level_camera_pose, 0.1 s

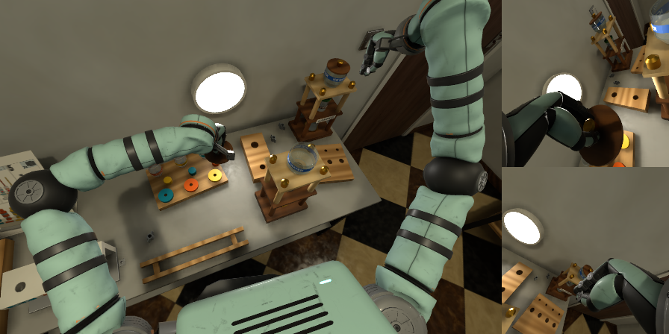R 297 348 469, 0 100 0, -3 0 100, 0, tips 12 35 102, 20 40 105, 4 41 105. L -55 589 400, 0 100 -1, -21 -1 -98, 15, tips 13 -22 104, 20 -50 105, 5 -50 105. Base. Camera 965, 6 87 49, 100 -7 0
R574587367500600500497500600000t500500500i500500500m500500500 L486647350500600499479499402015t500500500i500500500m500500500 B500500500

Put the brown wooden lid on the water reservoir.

Rt500501500m500499500 L498642349499600499470499405001t500489497i499508497m501504499
